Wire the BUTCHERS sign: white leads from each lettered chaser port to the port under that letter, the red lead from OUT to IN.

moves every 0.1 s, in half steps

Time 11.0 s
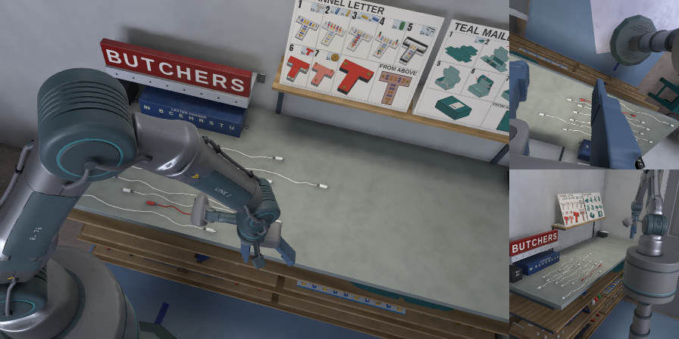C556 R518738347501600500401501511090e461601328

R503502497
R502502499 B500498500
B500492499
B500482499
B501473500
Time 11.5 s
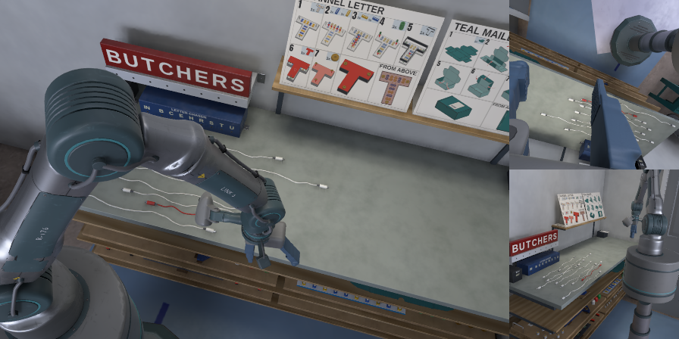C556 R522738347501600500401501511090e464601328

B502464500
B502457500
B503450500
B503444501
B504438501
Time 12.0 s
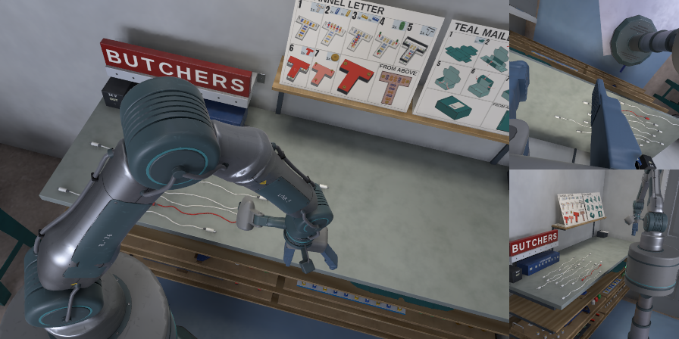C556 R546738346501600500401501511090e486601326

B503433500
B504430500
B503428500
B504427500
B503427500
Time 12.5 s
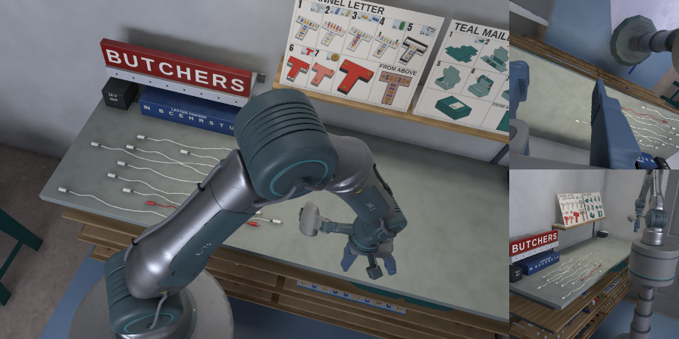C556 R578738344501600500401501511090e521601324

B504428500
B504431500
B504435500
B503440500
B502445501
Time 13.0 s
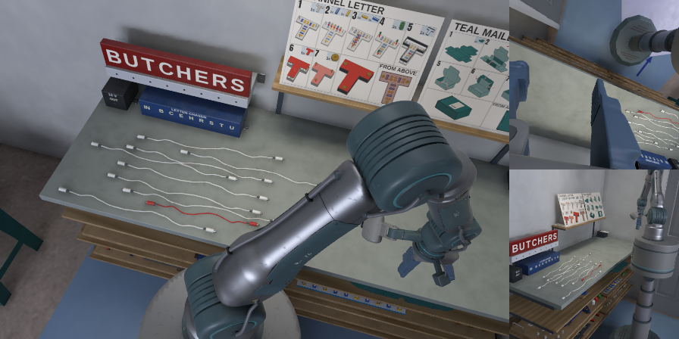C556 R615738341501600500401501511090e554600322

B502452500
B502460500
B502468500
B501477500
R494500500 B501486500
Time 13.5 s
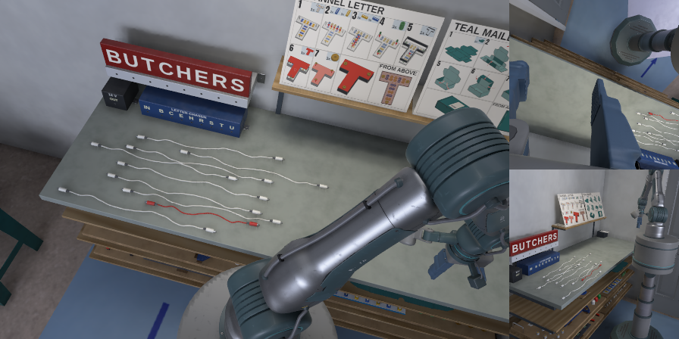C556 R632738341501600500401501511090e572600322

hold
hold
hold
hold
hold
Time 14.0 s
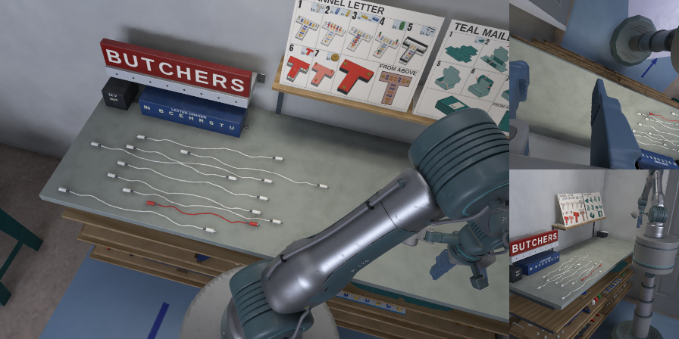C556 R633738340501600500401501511090e574600322

R498504499
R496512499e508516500
R496522499e506526500
R496532499e506538500
R498540499e508544500
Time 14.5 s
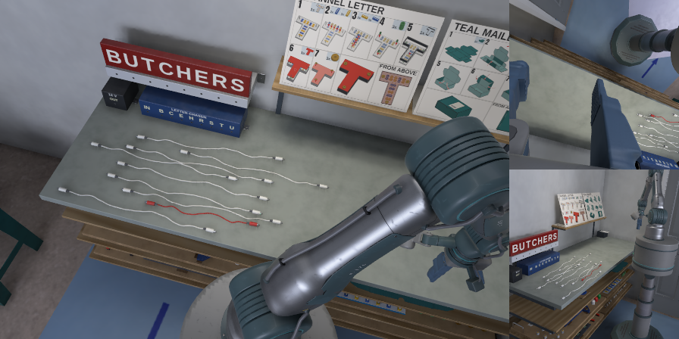C556 R633742340501600500401501511090e574604322

R498550499e512552501
R496556499e514554502
R496552499e510552501
R497548497e510552501
R499546498e508550500
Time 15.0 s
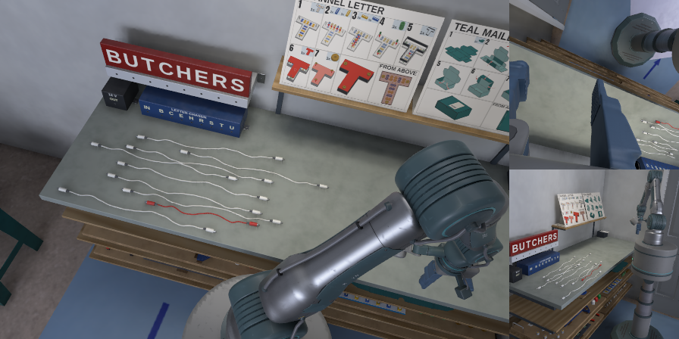C556 R632756340501600500401501511090e575616322

R498544499e506548500
R498544499e506550500
R498546499e506550500
R498548499e508552500
R496546499e506550500
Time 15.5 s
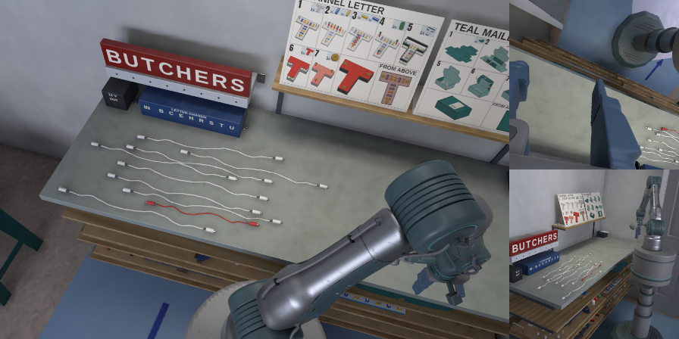C556 R633767340501600500401501511090e575627322

R496546499e506550500
R497548497e508550500
R498546499e508550500
R498546499e508550500
R498544499e506550500
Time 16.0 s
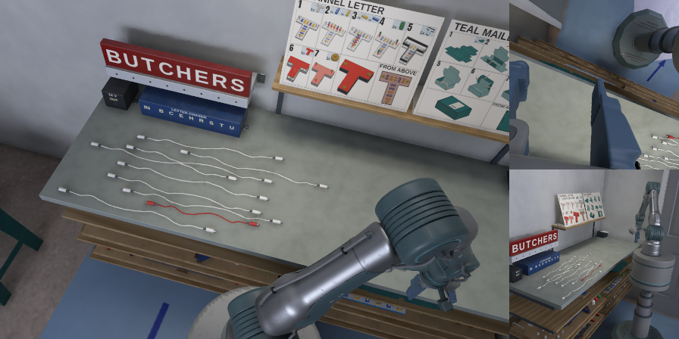C556 R633777340501600500401501511090e575638322

R498546499e506550500
R498546499e506550500
R498546499e506550500
R497548497e508550500
R497544497e506548500
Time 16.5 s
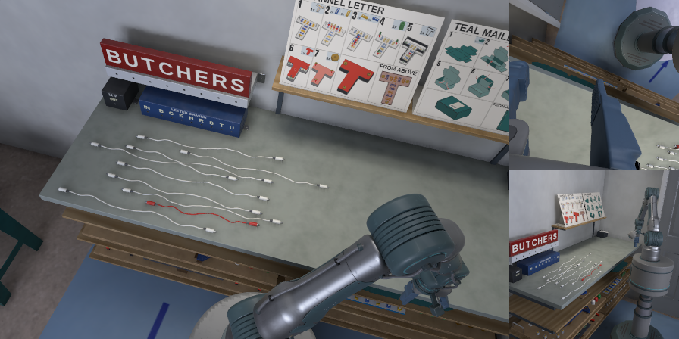C556 R633789340501600500401501511090e575650322

R498544499e506548500
R498540499e504548499
R498536499e501544498
R498524499e499534498
R498514499
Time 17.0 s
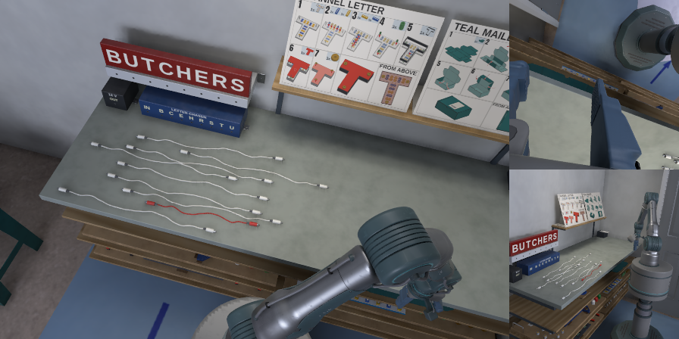C556 R632798340501600500401501511090e574660322

R498504499
hold
hold
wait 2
R482502520
R465502542497496497500
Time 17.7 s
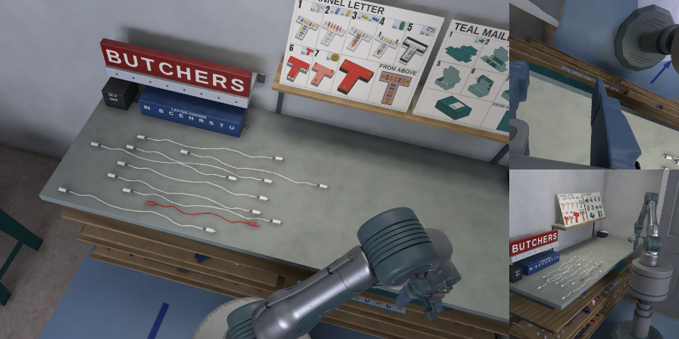C556 R632798341501600500401501511090e573660322

R445500567490488493500
R434498581484480491500
R424498594479472487500
R419498599475468486495
R416498600473466486500
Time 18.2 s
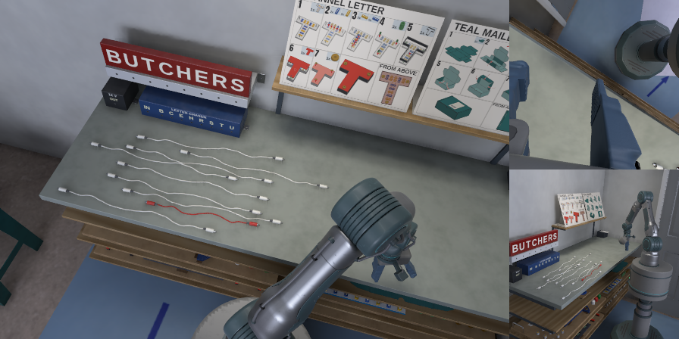C556 R616797362511598486401510492090e562658336

R418496601473466486490
R420496602473466484500
R419496603472464483495
R419498603472462483500
R419498605470462483496
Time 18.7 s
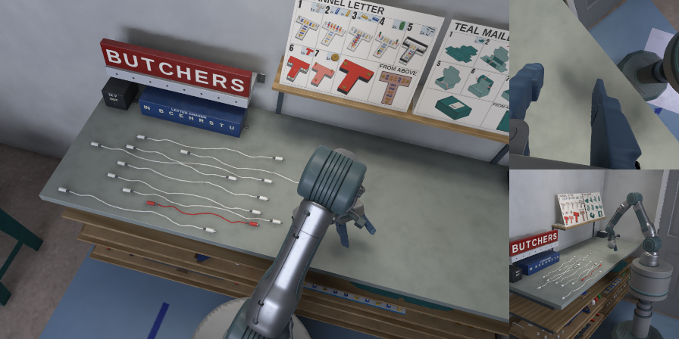C556 R596796389532589469411518459075e548663357

R419496603470462483500
R421496606470462483495
R423498606470460483500
R422500608470460483495
R424500609470460483500
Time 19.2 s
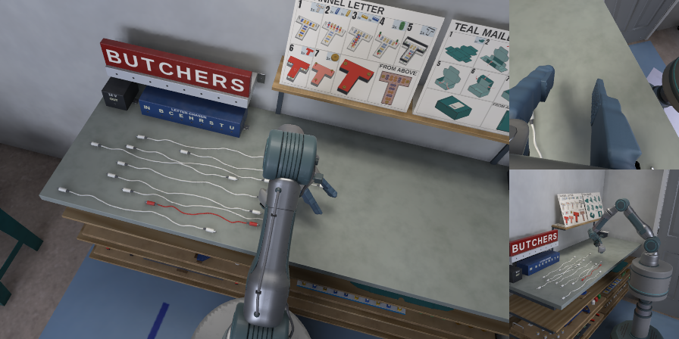C556 R576795416557573462433515427061e531677379

R424500611470462483495
R425502611470462481500
R427504614470462481495
R431506615472464483500
R432510618473464484495
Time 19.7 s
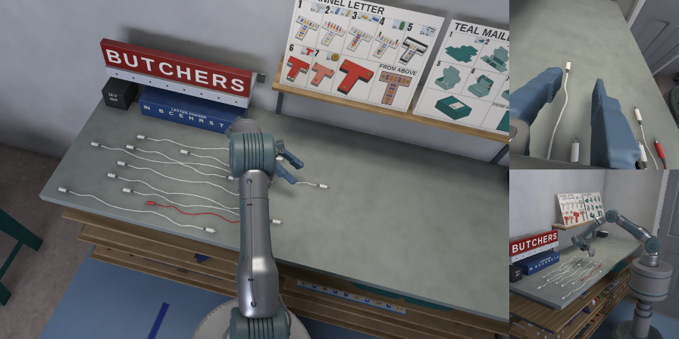C556 R557795444578553467461501408051e513700394

R438514617475466484500
R445520615477468485495
R463526606481472488500
R477532591484476489495
R497534566490484491500
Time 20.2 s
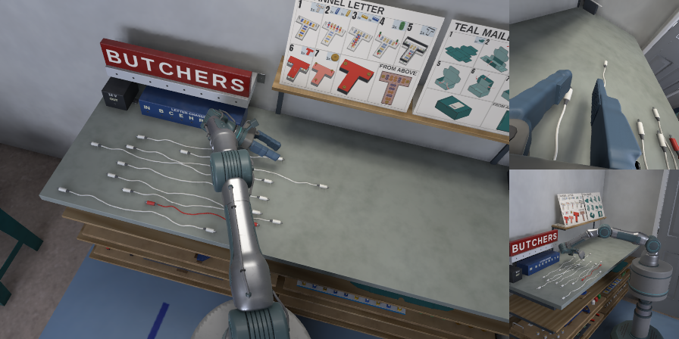C556 R545800471590538479483485403036e502732403

R508534544493490494500
R512522524
hold
hold
R500500500500498500497
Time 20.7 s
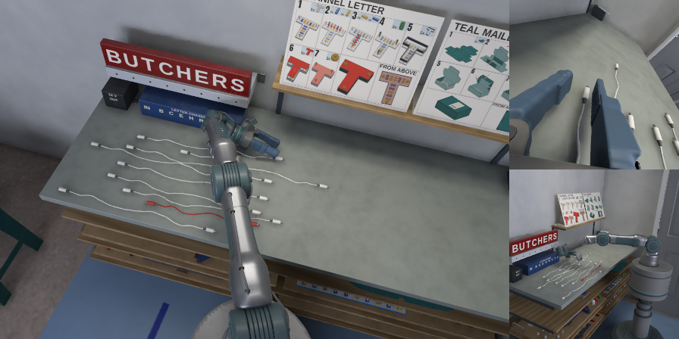C556 R546804477592535481487482402036e502745404

R500500500500498500497
hold
R499502498
hold
hold
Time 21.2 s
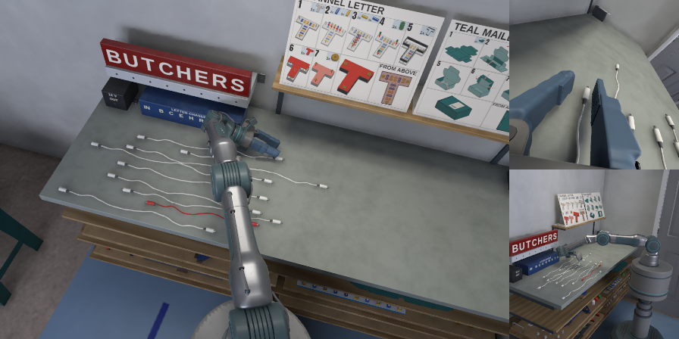C556 R546804477592535482488482402033e502744404

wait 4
R497500497
hold
hold
hold
R504512493501502498486
R512522489
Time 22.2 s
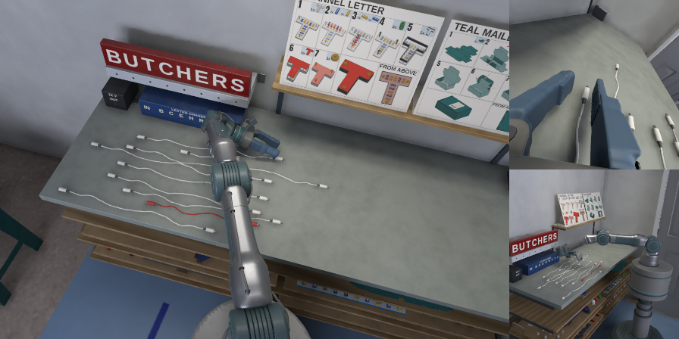C556 R546804477592535482488482402033e502744404

R514530489
R508526494
R503522497
R501514498
R498508499
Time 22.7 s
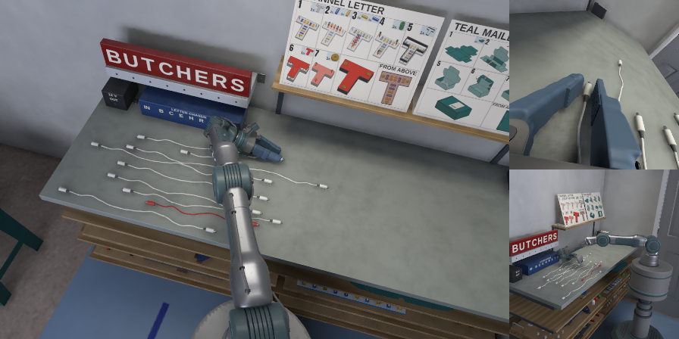C556 R549810476592535481487483402019e503747404

hold
hold
R499508498499500502482
hold
hold
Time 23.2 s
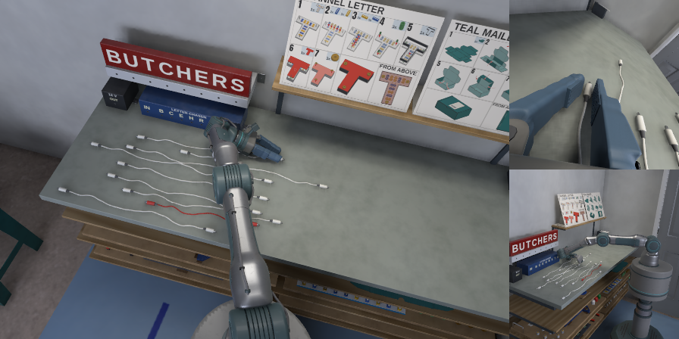C556 R549810476592535482487484402012e504747404

hold
hold
hold
hold
hold
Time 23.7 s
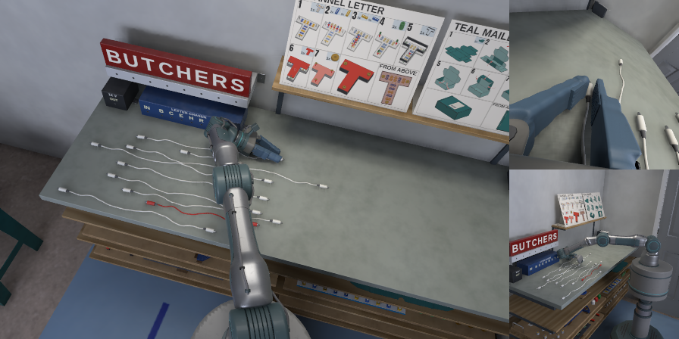C556 R549810476592535481487483402010e504748404

R489482482
R480458467500498500500
R474422453500492500500
R476404447498490501500
R481384444498488501500
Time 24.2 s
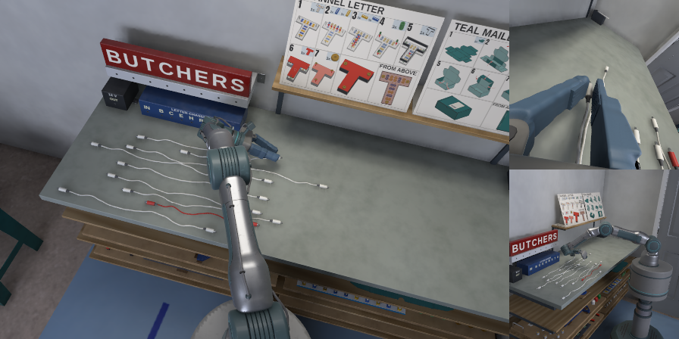C556 R545795467593535487493482402010e501723401

R490374449498486501500
R499368454498484501500
R507366461498484499500
R518366468498484499500
R526368474498484499500
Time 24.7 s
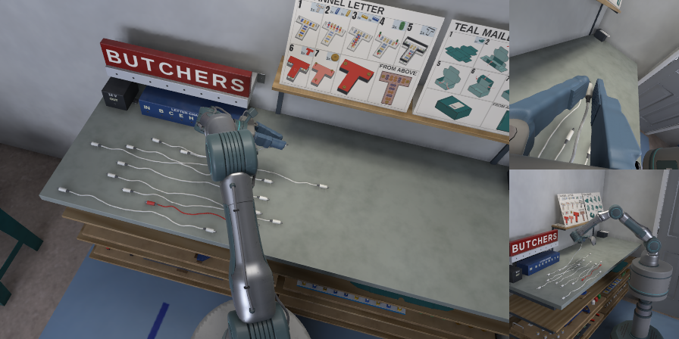C556 R547763457593536501508481402010e502687384

R537370480496482501500
R546372486496480499500
R555374491498480499500
R562380493498480499500
R573386499498480499500
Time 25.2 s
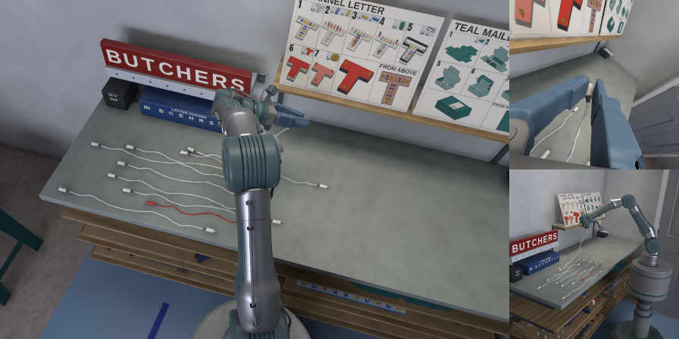C556 R559734454592536514523478405010e512665364

R580392503498480499500
R588398507500480500500
R593406511498480499500
R602414515498478499500
R607422519498478499500
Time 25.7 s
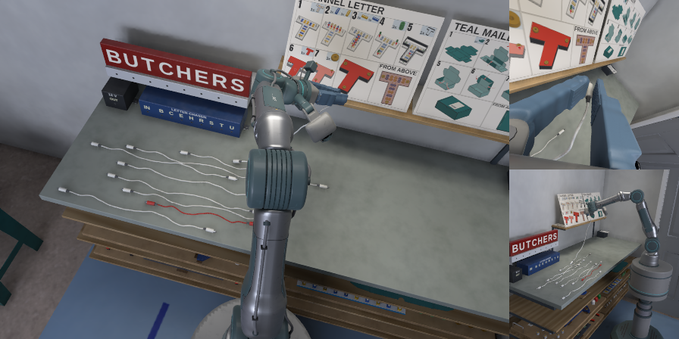C556 R584707457587537531541476412010e523655349

R612430523500480500500
R615438528500480500500
R619448535500480500500
R620454539500480500500
R620464546500482500500
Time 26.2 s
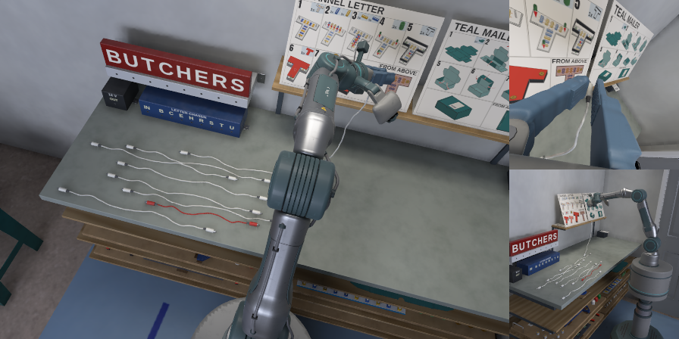C556 R614693465581539545556475421010e533654346

R616470551500484500500
R603476553500486500500
R586482555500488500500
R566488551501490498500
R550492542501494498500
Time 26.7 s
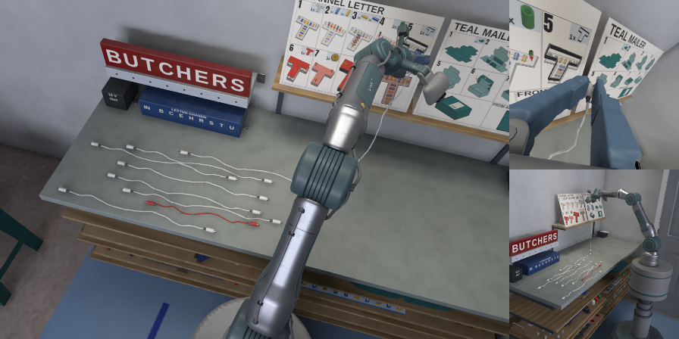C556 R637687478576539552564474427010e546663357

R526496524
R507500511502498501500
hold
hold
hold
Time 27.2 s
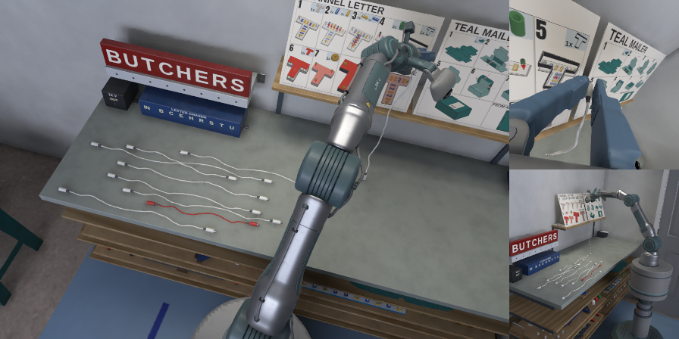C556 R640687480575539553565474428010e549666361

hold
hold
R495500496
hold
R495500496
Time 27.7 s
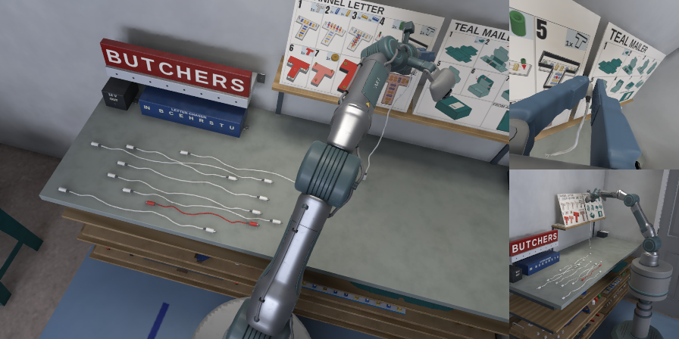C556 R640687480575539553565475428010e549666361

hold
hold
hold
hold
hold
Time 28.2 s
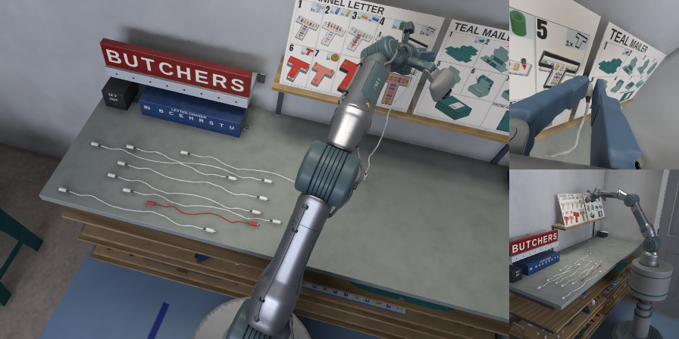C556 R640687480575539553565475428010e549666361

R471518492
R443536487500498500500
R415554485500496500500
R403568484500494500500
R392580483500490500500
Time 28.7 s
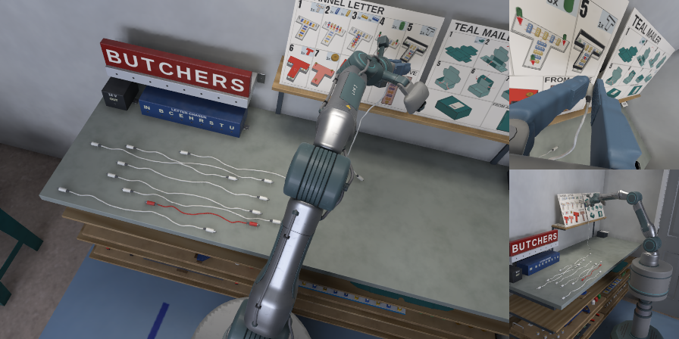C556 R623699478573538556567475430010e542661355

R388584484501490502500
R387584486501488502500
R387586488501488502500
R387586488499488502500
R388588490499488502500
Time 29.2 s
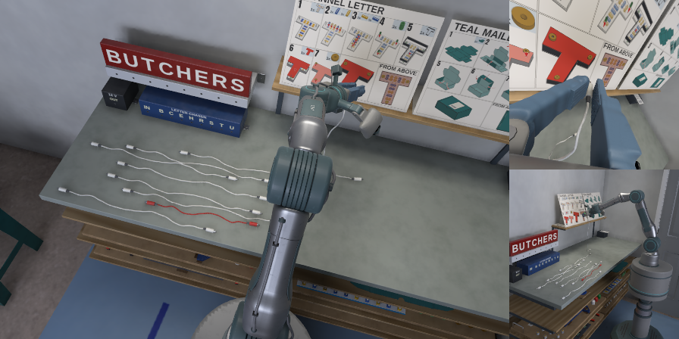C556 R598717475568538563573476436010e533656350

R389588494501488502500
R389588494501486502500
R388588496501486502500
R388588496501486502500
R390588499501486502500
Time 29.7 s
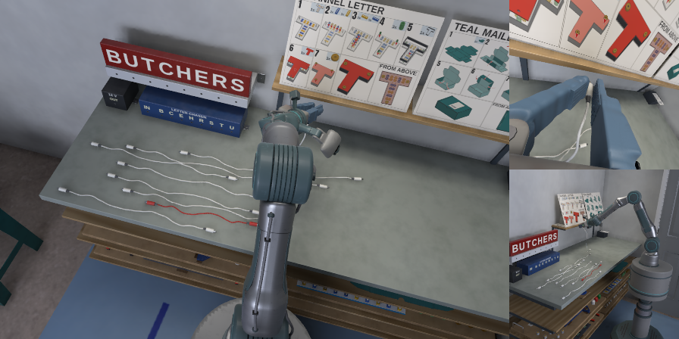C556 R568742475559538571581478445010e526658354

R391588501501486502500
R393590504502486501500
R392590506502486501500
R392590506502486501500
R393590508501486502500
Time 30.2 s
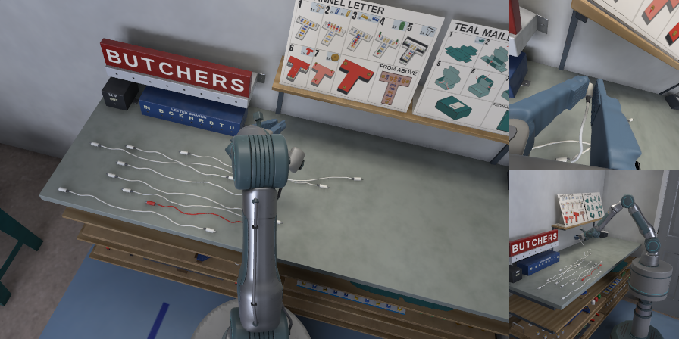C556 R542764476550538578587480454010e516665365

R392592512501486502500
R394594514501486502500
R396594519502486501500
R400594523502488501500
R404594530500488500500
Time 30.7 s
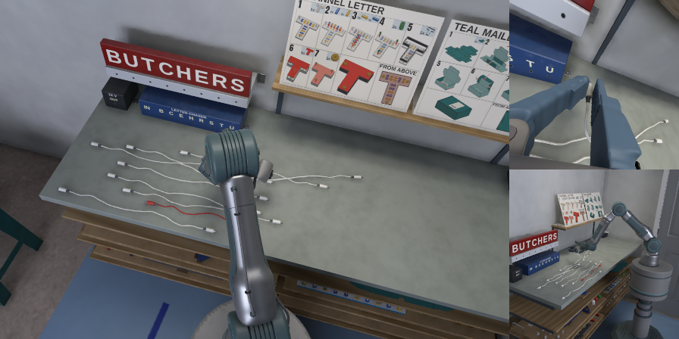C556 R516787481541537583591481463010e502681379

R411592534499488502500
R429582542501490502500
R445568544502492501500
R469550543500494500500
R484534539500496500500
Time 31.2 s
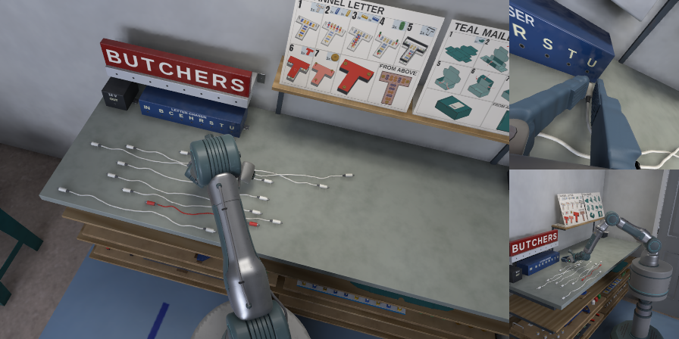C556 R502805492535537586593482469010e493699390

R497518524
hold
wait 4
R498500499
hold
hold
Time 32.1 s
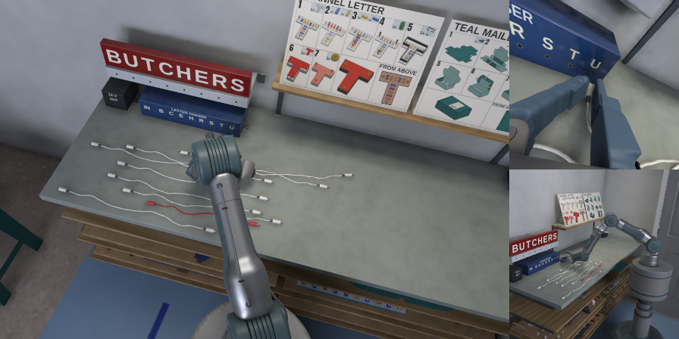C556 R502806494535537586594482470010e494702391

hold
hold
hold
R500500500
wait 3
R496496505502500501500
R496494513
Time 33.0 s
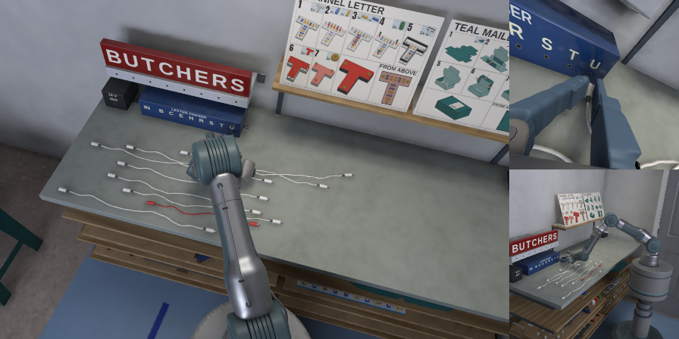C556 R502806495535537586594483470010e494702391

R499496518502500499500
R500500515
R501500511
R502498509
R502500509
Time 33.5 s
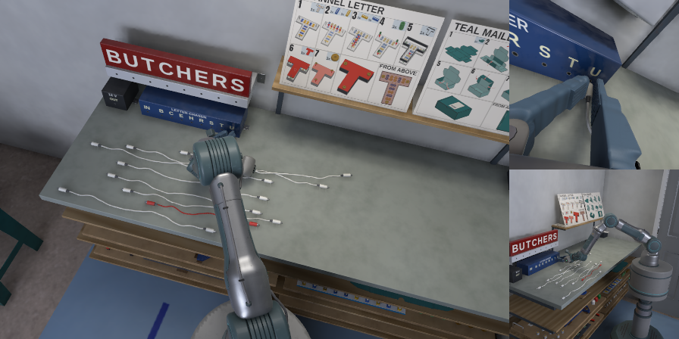C556 R503805498535536586594482470010e494704392

R499502510
R499502510
R501500511
R501500511
R502500513
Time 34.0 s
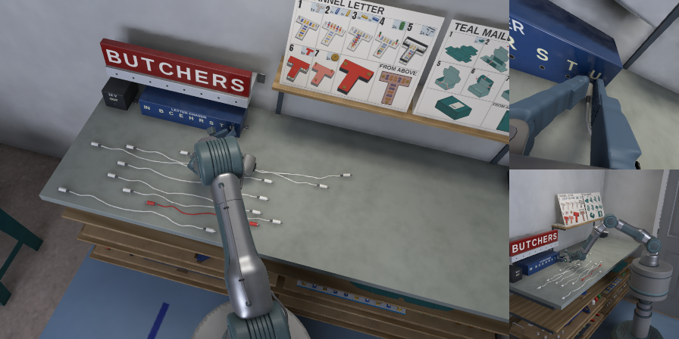C556 R503805500535537586594482470010e495705393

R502500515
R502500515
hold
hold
R499500504
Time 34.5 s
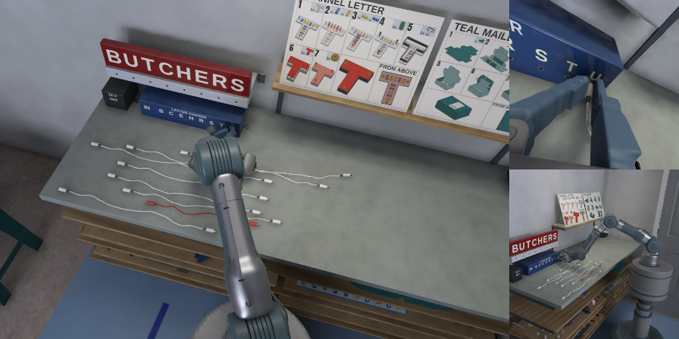C556 R503805501535537586594482470010e495705393

R499500498502500501510
R497500497502500501509
hold
R499500498
hold
hold
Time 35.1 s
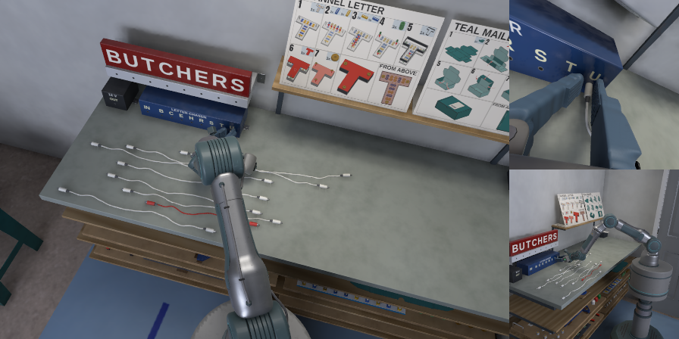C556 R503805501535537586594483470019e495705393

R494490486
R493478473
R498462458501504498500
R512456445500512500500
R540454435500526500500
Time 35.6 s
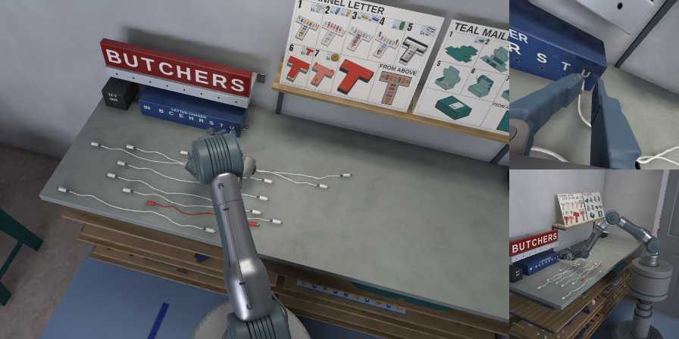C556 R504797492539536585592483465019e494697389

R571460427500540500503
R594472428501550498500
R604480431501554498504
R608488438501556498500
R607492442501558498500
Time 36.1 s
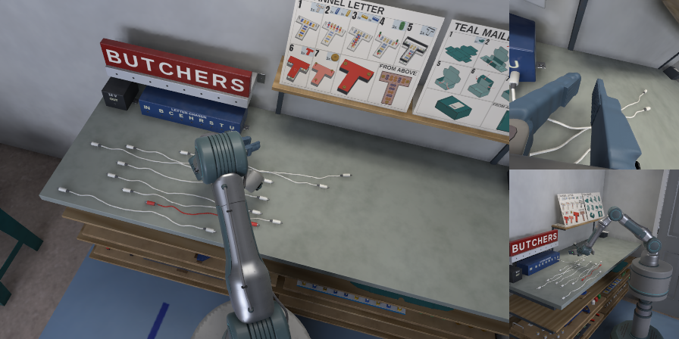C556 R528791475570536562570483431023e497690385

R604498445501558498500
R601500446501556498504
R601504446500556500500
R601506446500556500500
R601510448501556498500
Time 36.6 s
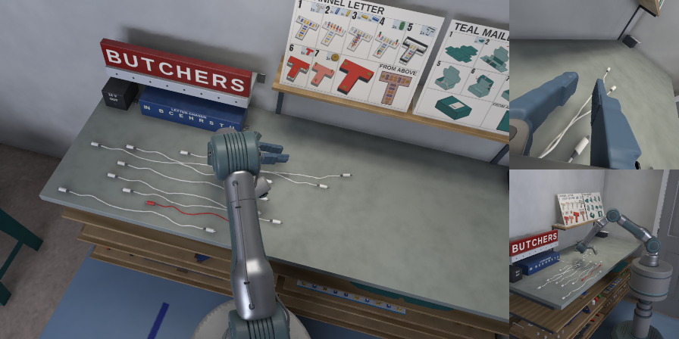C556 R554792462591536522530483406027e504694390

R603516449499556498504
R603522449501554498500
R598528452500552500500
R584534456500544500500
R568540466501536498503
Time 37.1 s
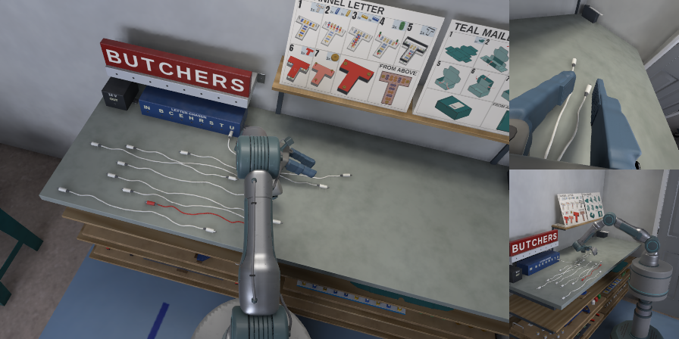C556 R578798451592536482488483402034e518706397

R549540475501522498500
R532536484501514498500
R515520492
hold
R499500498
